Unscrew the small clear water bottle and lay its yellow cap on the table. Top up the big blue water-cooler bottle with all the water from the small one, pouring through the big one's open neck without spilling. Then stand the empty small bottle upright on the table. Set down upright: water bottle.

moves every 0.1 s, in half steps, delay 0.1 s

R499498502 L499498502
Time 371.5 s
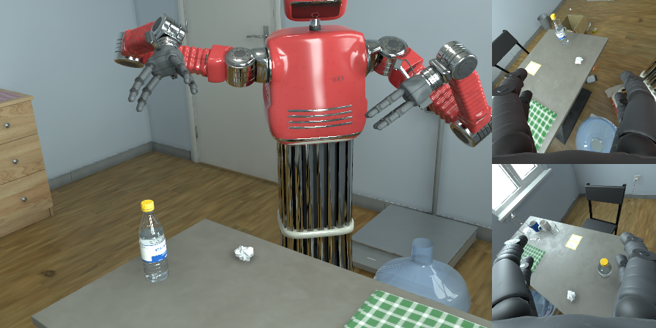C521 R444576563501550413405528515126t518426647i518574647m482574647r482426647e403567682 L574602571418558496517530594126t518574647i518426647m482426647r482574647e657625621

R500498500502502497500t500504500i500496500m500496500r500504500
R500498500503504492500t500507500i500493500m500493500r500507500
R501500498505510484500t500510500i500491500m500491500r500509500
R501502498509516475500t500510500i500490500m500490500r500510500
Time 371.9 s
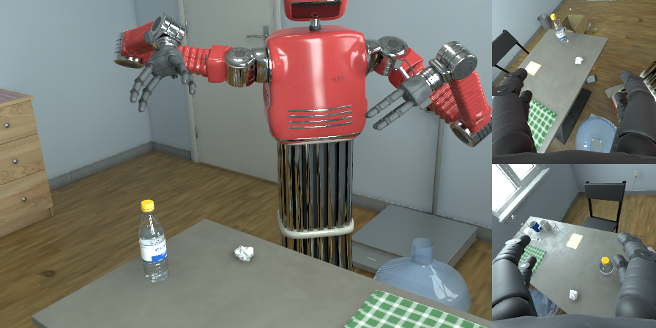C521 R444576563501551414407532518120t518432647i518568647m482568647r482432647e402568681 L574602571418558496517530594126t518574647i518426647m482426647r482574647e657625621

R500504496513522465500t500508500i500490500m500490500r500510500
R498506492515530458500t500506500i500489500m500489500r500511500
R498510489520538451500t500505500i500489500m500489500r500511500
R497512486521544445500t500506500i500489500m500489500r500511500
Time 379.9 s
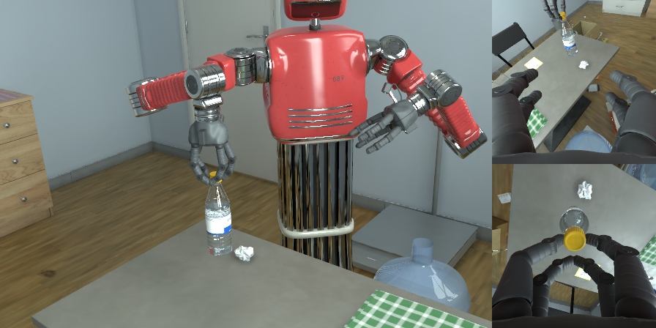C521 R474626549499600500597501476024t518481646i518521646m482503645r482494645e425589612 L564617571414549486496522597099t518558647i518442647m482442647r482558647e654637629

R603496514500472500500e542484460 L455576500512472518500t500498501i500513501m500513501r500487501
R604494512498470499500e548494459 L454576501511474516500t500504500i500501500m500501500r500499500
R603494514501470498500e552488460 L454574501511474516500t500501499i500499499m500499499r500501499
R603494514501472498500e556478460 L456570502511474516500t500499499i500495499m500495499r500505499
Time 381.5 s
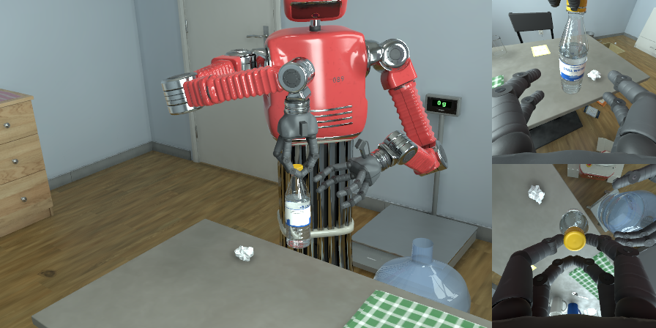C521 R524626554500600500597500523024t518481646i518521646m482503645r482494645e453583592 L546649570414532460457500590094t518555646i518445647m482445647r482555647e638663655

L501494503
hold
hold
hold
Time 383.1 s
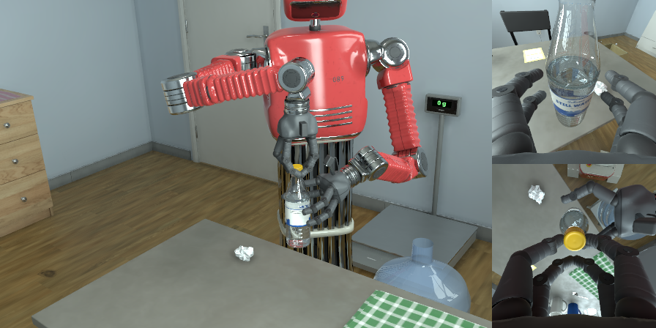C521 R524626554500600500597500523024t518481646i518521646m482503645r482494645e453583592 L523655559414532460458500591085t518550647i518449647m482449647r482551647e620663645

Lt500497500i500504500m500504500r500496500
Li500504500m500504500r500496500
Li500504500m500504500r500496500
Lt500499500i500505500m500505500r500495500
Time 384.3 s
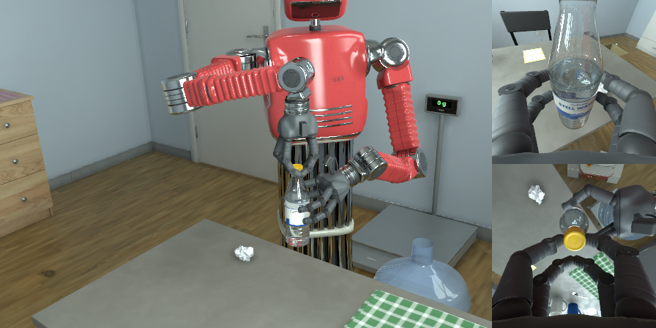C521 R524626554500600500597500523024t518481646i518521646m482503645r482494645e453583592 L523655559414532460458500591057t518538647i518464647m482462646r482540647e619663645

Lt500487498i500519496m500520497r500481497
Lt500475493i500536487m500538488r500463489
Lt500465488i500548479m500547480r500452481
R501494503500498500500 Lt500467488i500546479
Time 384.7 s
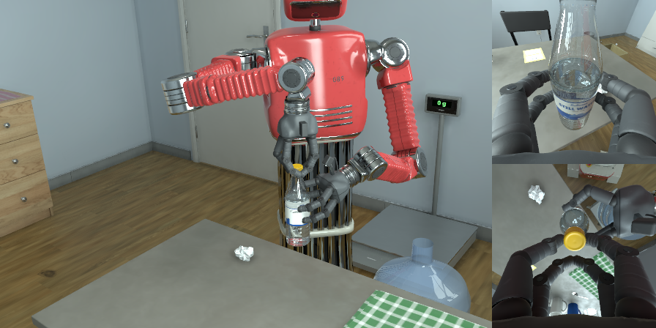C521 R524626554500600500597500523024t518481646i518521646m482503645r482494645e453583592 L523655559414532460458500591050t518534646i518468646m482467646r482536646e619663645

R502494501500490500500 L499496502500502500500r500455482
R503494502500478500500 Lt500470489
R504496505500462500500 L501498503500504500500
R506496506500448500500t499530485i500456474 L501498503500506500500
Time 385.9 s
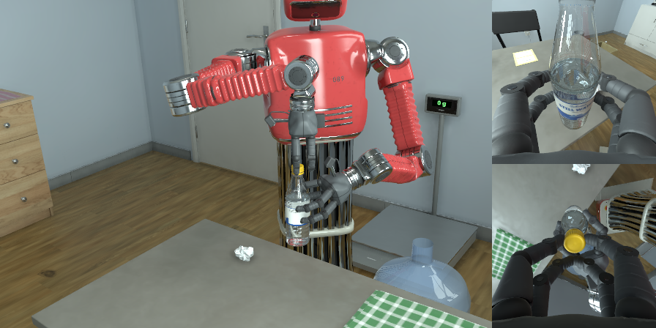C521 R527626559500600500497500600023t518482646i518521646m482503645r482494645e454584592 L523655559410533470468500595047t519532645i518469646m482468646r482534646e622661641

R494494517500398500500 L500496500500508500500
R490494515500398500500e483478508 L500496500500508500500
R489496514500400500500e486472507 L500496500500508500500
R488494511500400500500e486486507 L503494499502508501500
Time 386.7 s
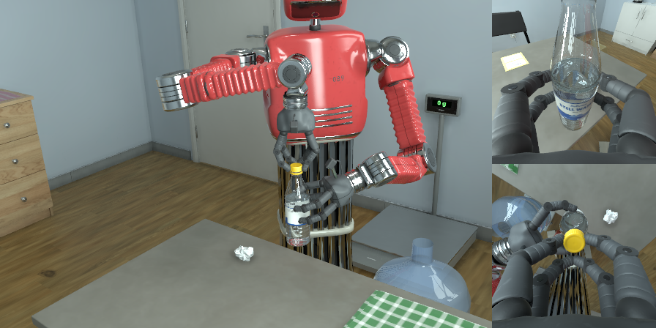C521 R523626563500600500400500502023t518481646i518520646m482503645r482494645e449581594 L523655559407533482481500598047t518532645i518469646m482468646r482534646e622657636

R484494499500400500500 L503496499502508501500
R486494496500398500500 L503496499502510501500
R487494491500398500500 L503496499502510501500
R488494490500398500500 L502496501502508501500
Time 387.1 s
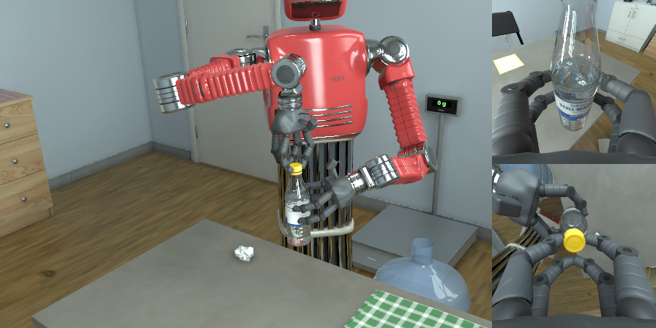C521 R520625562500600500426500432023t518481646i518521646m482503645r482494645e447582595 L523655559406533488488501599047t518532645i518469646m482468646r482534646e622656633

R490496489500400500500e500498500 L502496501501508503500
R493496488499400502500e500496500 L502496501501508503500
R495494485497398501500e504498498 L502496501502508501500
R498494484500400500500e504502498 L500494500502508501500
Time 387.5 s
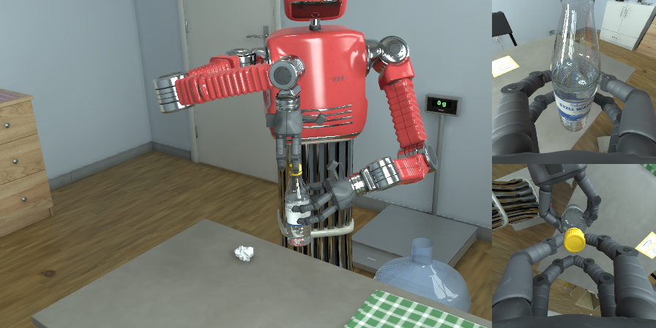C521 R519625559500600501493500400023t518481646i518521646m482503645r482494645e447582595 L523655559406533494493500600047t518532645i518469646m482468646r482534645e621654631

R503494485500400500500e510502495 L500496500501510503500
R506496487500402500500e510502495 L502492501498508503500
R507498493500418500500e510500495 L503494502499506502500
R505496496500440500500 L502494501500506500500
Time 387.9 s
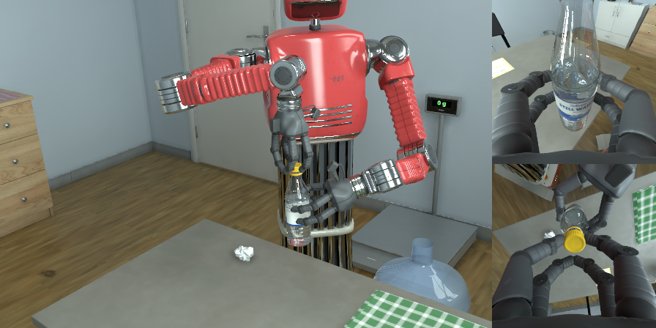C521 R519625556500600501561501421023t518481646i518521646m482503645r482494645e449583594 L523655559406533500499500600047t518532645i518469646m482468646r482534645e620652629

R501490498500468500500
R499486502
R501486503
L501496503
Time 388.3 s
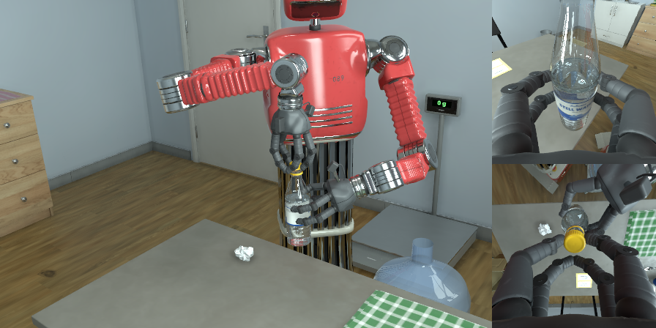C521 R520623555499600501576501435023t518481646i518521646m482503645r482494645e450582594 L523655559406533502502499600047t518532645i518469646m482468646r482534646e620651627

hold
hold
hold
hold
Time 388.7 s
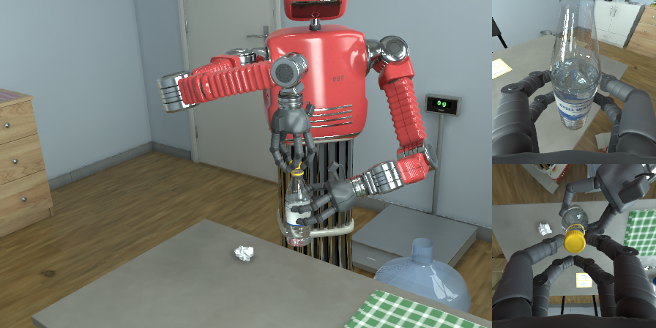C521 R520623555500600501576501435023t518481646i518521646m482503645r482494645e450582594 L523655559406533502502500600047t518532645i518469646m482468646r482534646e620651627

hold
L501494503
hold
hold
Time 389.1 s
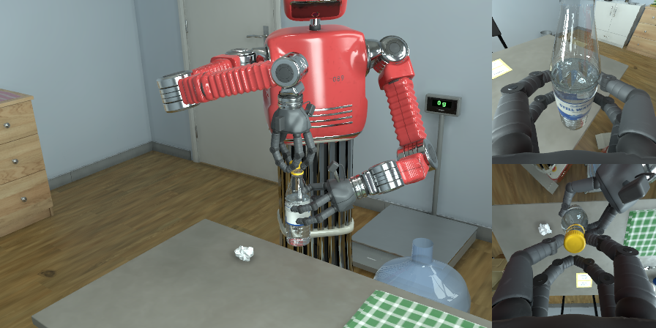C521 R520623555500600501576501435023t518481646i518521646m482503645r482494645e450582594 L523655559406533502502500600047t518532645i518469646m482468646r482534646e620651627

hold
R497482501498500499500
R491468499497504498500
R473476494492516497500
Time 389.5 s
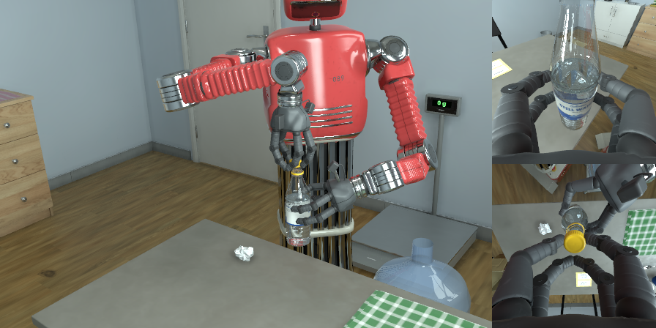C521 R520621555500600500576500435023t518481646i518521646m482503645r482494645e450581594 L523655559406533502502500600047t518532645i518469646m482468646r482534646e620651627

R454494490489526495500t501530484i499457474
R447508487487530494500i499457474
R445514486486532496500i499457474 L501496503
R447514487486534496500i499457474 L515494510502496501500
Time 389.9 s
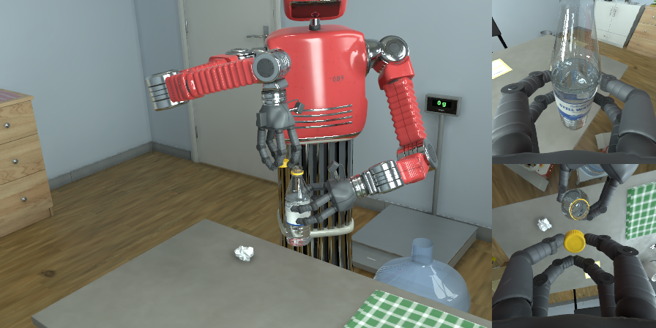C521 R510621552503600491562492422023t519481646i518521646m482503645r482494645e442581598 L523655559406533502502500600047t518532645i518469646m482468646r482534646e620651627

R447516487487532494500i499457474 L531494518504490500500
R448518485487532494500i499457474 L556496531510484499500
R448520485487534494500 L576496541514480500500t500472491e565530561
R449526486489534495500 L590496546514476500500e572528573
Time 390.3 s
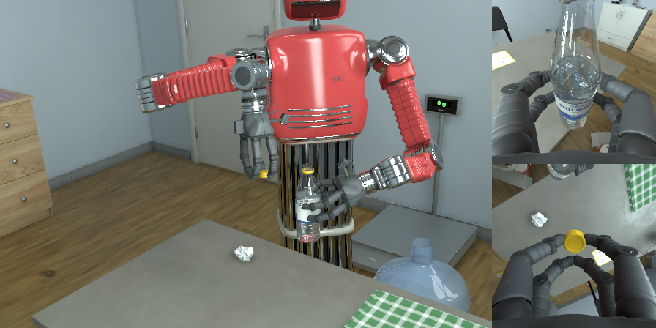C521 R497626548503598480537480409023t519481646i518521646m482503645r482494645e430585607 L534655564406533493490493599047t518532645i518469646m482468646r482534646e630656637

R447536487491534496500 L595496549517474499500e578520581
R447548487493534496500 L596494550517474499500e577510583
R448562485498534496500 L598496551517474499500
R455578485505530496500 L596498550517476499500
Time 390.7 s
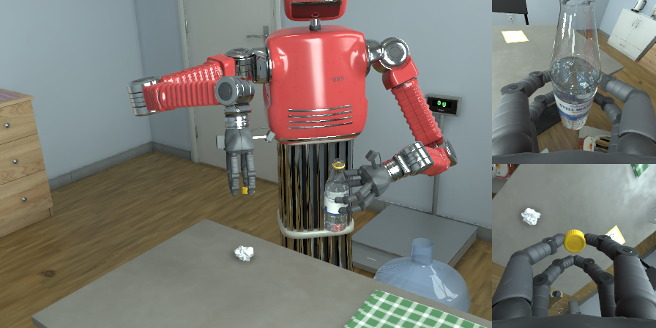C521 R487635545501597475515475404023t519481646i518521646m482503645r482494645e425588612 L553655573409536481473482595047t518532645i518469646m482468646r482534646e643659650

R461588487509528497500 L595498549518476502500
R467592488511524498500 L591500547518476502500
R470594490514522497500 L591506547517476499500e556480586
R470596490514522497500e512528493 L588514545517478499500e549476586
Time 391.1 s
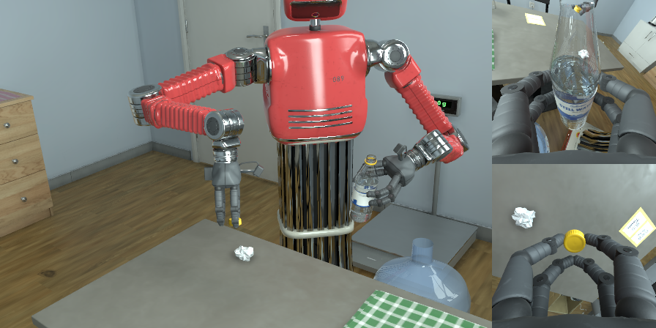C521 R479655542499598483495483402023t519481646i518521646m482503645r482494645e425595613 L573655583413539469456470585047t518532645i518469646m482468646r482534646e659656669

R469598489514522497500 L584524542519482500500e544470583
R472594489514520497500 L574536536518486502500e534472569
R472596492514520497500 L568550532519490503500e523478560
R478580490511518498500 L553560525519496503500
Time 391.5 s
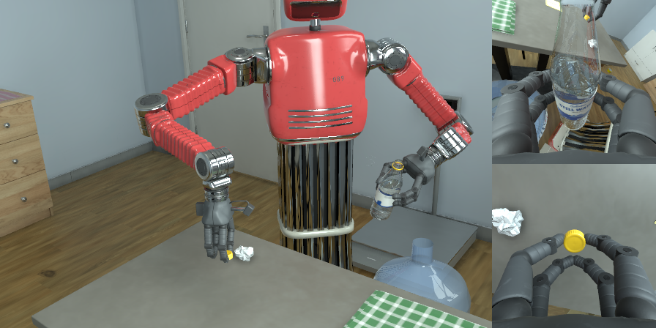C521 R472679539499600496477496403023t519481646i518521646m482503645r482494645e430604610 L593664592418544464446458573047t518532645i518469646m482468646r482534646e670650690

R483564494508514498500 L542564520517498504500
R489548498 L531554515512500503500
R496532502500502500500 L521536511508500503500
R499512502 L510514506504500500500
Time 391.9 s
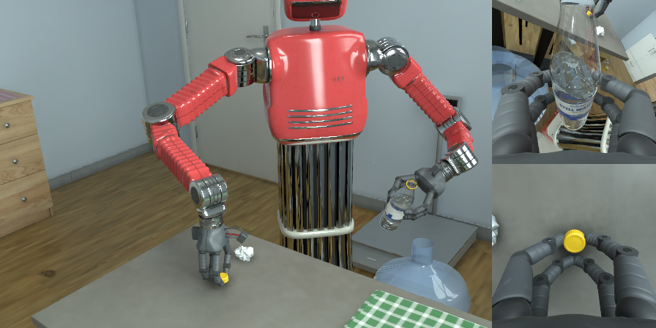C521 R469690538500600500471500404023t519481646i518521646m482503645r482494645e433608609 L599675595417545467446450568047t518532645i518469646m482468646r482534646e670649694

R499504502t499523490i500466483m500469479r500531480
Rt500508497i500487496m500488494r500512494 L499498502
Rt500499500i500500501m500500501r500501500
Ri500501500m500501500r500500499
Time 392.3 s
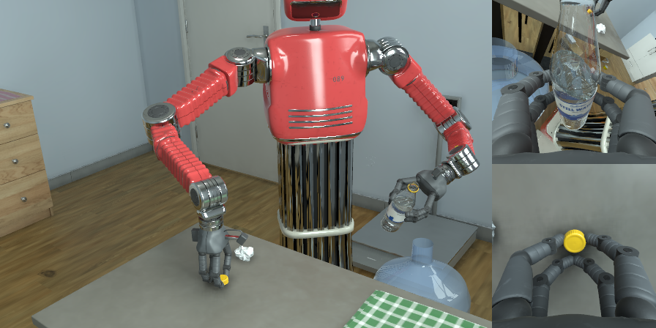C521 R469690538501600500471500404025t519481646i518521646m482504646r482493646e433609609 L600677596417545468446449568047t518532645i518469646m482468646r482534646e670649694

Rt501500500r500500499
R499506502t501500500i500501500m500501500
Rt500498500i500502500m500503500r500499500
Rt500493500i500507500m500509500r500492500
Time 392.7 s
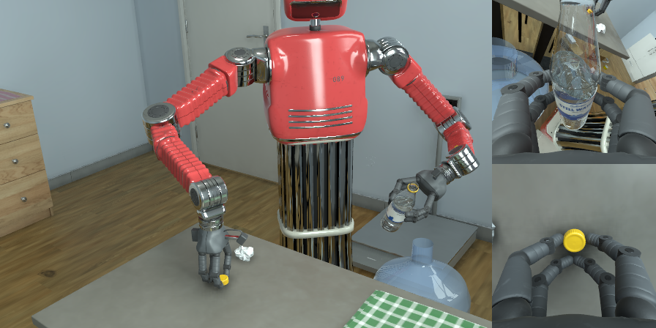C521 R469690538500600500471500404028t519479646i518523646m482505646r482491646e433609609 L600677596417545468446450568047t518532645i518469646m482468646r482534646e670649694

Rt499488501i500512501m500518501r500485501
Rt499482501i500518501m500528501r500476501 L500496500
Rt499480500i500521500m500532499r500472500
Rt500483500i500519500m500529499r500475500
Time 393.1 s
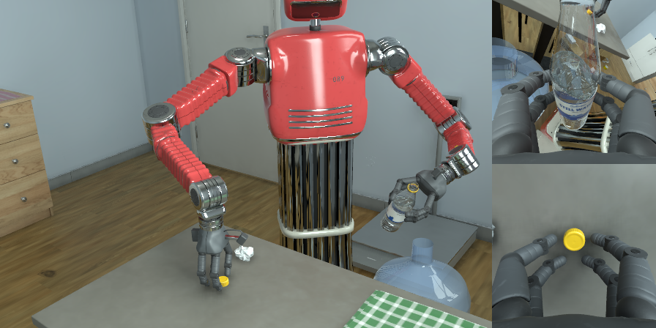C521 R469690538500600499471500404052t518465646i518534646m482524646r482476646e433609609 L600677596417545468446450568047t518532645i518469646m482468646r482534646e670649694

Rt500492500i500514500m500521499r500481500
Rt500503500i500498501m500500501r500496501
Rt500509501m500495502r500503502
Rt500511501i500490501m500491502
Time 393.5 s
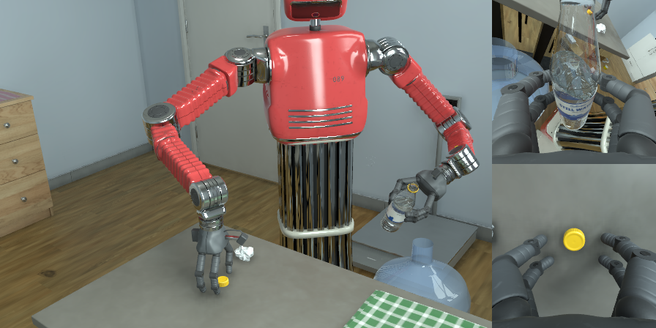C521 R469690538500600499471499404073t518457646i518546646m482544646r482460645e433609609 L600677596417545468446450568047t518532645i518469646m482468646r482534646e670649694

Rt500505500i500489500 L500496500
Rt500504500i500495500m500495500r500505501
Ri500496500m500495500r500505500
hold
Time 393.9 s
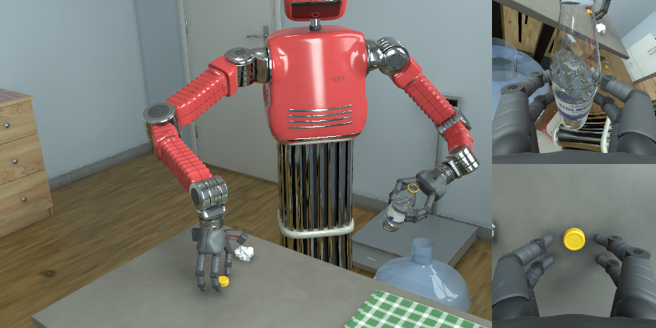C521 R469690538500600500471500404055t518465647i518536646m482541647r482461646e433609609 L600677596417545468446450568047t518532645i518469646m482468646r482534646e670649694

Rm500495500 L499496497
Ri500499500
Rm500495500
Rm500495500
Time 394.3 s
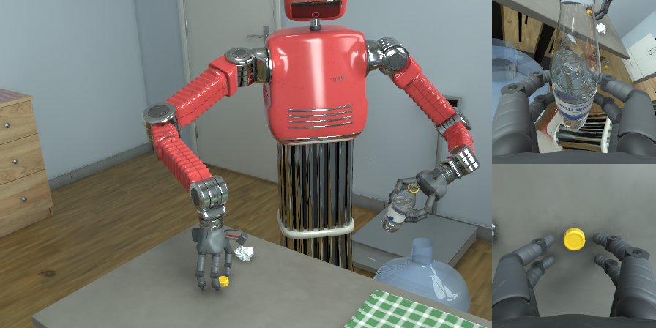C521 R469690538500600500471500404053t518466647i518535646m482539647r482461646e433609609 L600677595417545468446450568047t518532645i518469646m482468646r482534646e670649694

Rt500507499i500491499m500491499r500510499
R500500504t500506499i500492499m500492499r500509499 L500500500504500500500
R500486504t500501500i500498500m500497500r500504500 L498506499509502501500
R501464503496500500500t500493501i500507501m500504501r500496501 L499512497515502503500
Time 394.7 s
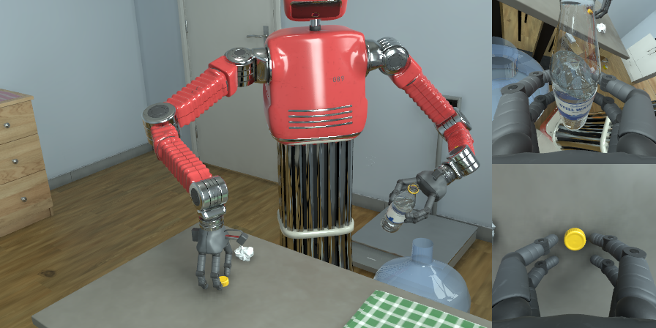C521 R469690539500600500471500404041t518471646i518528646m482532646r482469646e433608609 L600678595417546470447447566047t518532645i518469646m482468646r482534646e670649693

R501438503487500501500t500491501i500510501m500506501r500493501 L499518497521500504500
R500430504480500501500t500494500 L501522498525500506500
R498432503473500502500 L499522497526500507500
R500442504470500502500i500501500r500499500 L500520500526500507500
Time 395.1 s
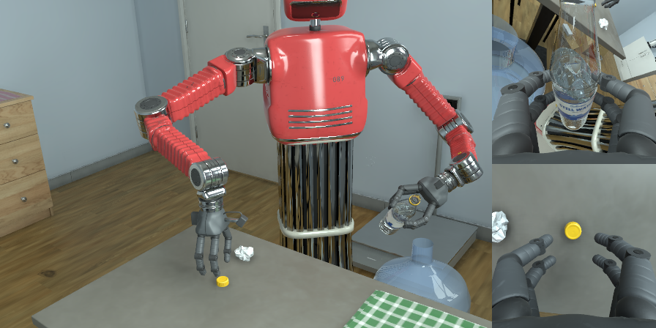C521 R469678539499599489471489405059t518463647i518537647m482537647r482463647e428604612 L600682595415547477449436558047t518532645i518469646m482468646r482534646e669650689

R501448503469500504500 L500518504525500506500
R501456503475500503500 L500516504525500506500
R501466503480500501500 L500516504526500507500
R500480504490500501500 L501514503525500506500
